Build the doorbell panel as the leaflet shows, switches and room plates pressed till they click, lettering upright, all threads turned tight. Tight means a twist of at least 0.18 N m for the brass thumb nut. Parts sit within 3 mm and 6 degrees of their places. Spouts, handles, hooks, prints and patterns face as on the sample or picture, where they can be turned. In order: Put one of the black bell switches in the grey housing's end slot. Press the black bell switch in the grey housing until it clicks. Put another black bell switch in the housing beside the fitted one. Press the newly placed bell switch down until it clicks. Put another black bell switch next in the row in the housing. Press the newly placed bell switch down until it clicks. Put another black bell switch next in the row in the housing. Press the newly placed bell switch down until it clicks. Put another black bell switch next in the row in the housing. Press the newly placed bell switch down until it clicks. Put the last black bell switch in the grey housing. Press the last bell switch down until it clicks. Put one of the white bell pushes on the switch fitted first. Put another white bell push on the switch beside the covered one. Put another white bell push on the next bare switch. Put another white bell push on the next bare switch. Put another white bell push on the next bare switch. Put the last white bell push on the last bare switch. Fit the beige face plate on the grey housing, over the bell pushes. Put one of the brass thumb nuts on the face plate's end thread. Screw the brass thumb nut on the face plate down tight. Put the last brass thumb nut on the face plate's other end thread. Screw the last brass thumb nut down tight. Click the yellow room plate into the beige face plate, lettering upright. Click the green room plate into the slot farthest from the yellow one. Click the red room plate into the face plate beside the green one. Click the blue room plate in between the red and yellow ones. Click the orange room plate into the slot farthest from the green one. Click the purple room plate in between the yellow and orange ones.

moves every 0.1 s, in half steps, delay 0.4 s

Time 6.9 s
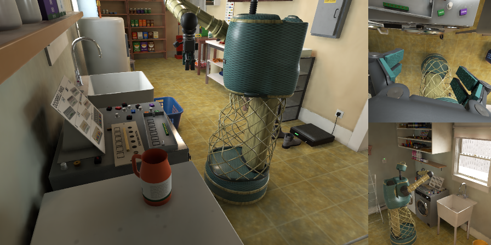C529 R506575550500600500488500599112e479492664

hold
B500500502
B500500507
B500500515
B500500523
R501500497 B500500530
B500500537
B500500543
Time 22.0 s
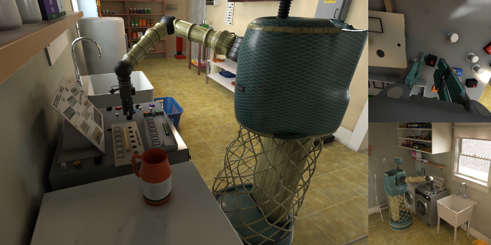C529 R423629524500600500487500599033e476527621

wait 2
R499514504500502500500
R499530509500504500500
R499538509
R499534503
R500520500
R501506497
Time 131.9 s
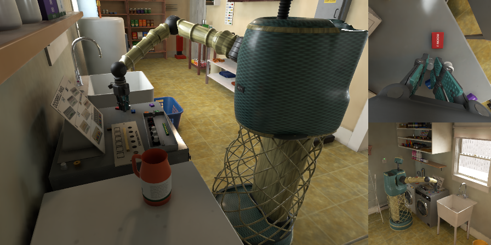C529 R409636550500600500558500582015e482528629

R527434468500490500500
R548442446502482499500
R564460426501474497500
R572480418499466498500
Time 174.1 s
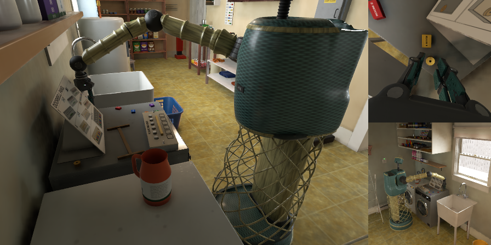C529 R357629547501600500428501431033e458520583

R501500497500498500500
R501498497
R502498499500500500500
hold
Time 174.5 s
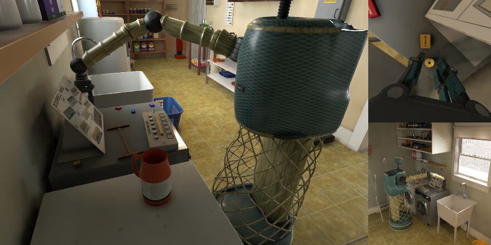C529 R356631546500600500428500431033e458520583

hold
hold
R498502501500480500500
R497506503500464500500
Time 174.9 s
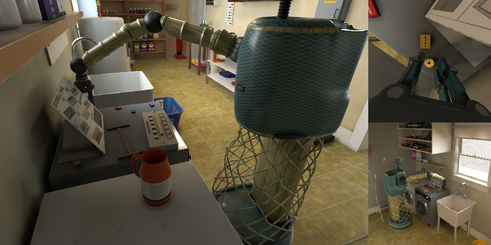C529 R357631546500600500428500430033e458520583

R499518503500474500500
R500526500
R500526500
R499518498
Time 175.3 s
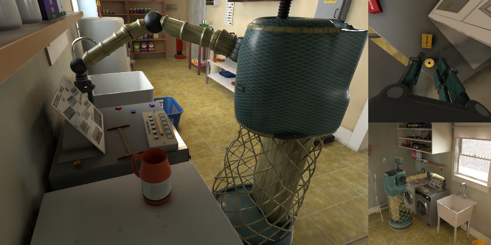C529 R356631547500600500436500423033e457521583

R501508497
R502502499
hold
hold
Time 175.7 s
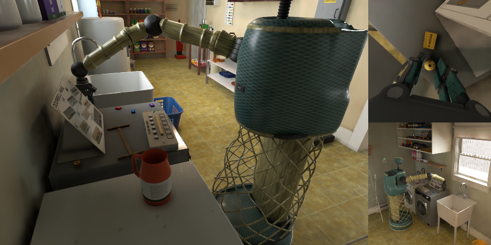C529 R356637547500600500441500419033e456525583

R501498497500500500467
hold
hold
hold
R500498500
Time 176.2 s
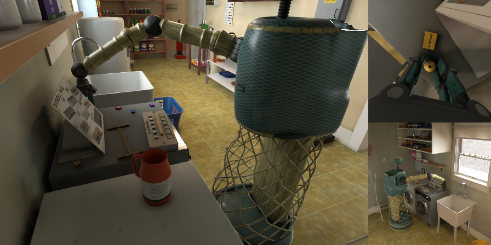C529 R356637547500600500441500419033e456526583

hold
R502496499e501492496
R502480499
R504458499500498500500
R516434499500488500500
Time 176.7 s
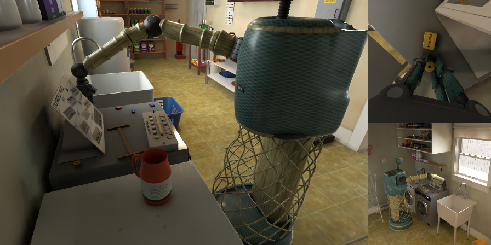C529 R356637547500600500441500419021e456526583

R535422499500476500500
R558426498500454500500
R575444497499434498500
R578464495501424497500
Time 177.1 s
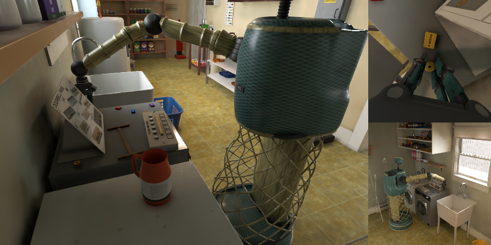C529 R356633547500600500442500419021e457522584

R574480495501422497500
R569490492499420496500
R566496491499420496500
R562498490501422497500
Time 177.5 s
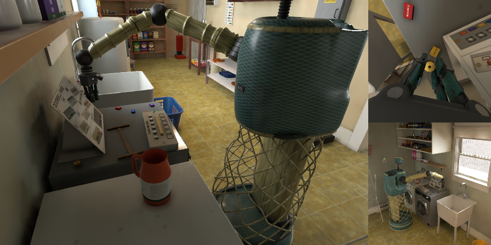C529 R368619547499600500471500404021e465511595

R560500489501422497500
R556498486499422498500
R556498486499422498500
R555498488499424498500
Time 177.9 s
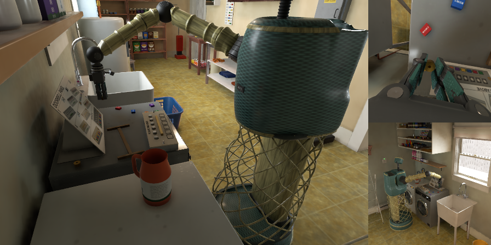C529 R383616545500600500531500405021e472508607

R553500487499424498500
R553500487499422498500
R552498485499422498500
R554498486500422500500
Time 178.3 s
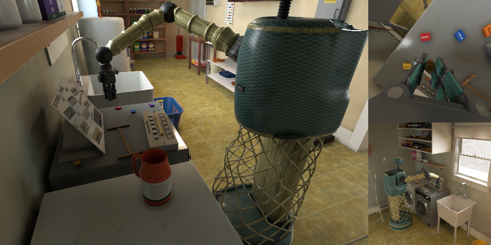C529 R396616542500600500579500439020e477509615

R554498484502422499500
R554500484501422497500
R554500484499422498500
R556500484499422498500
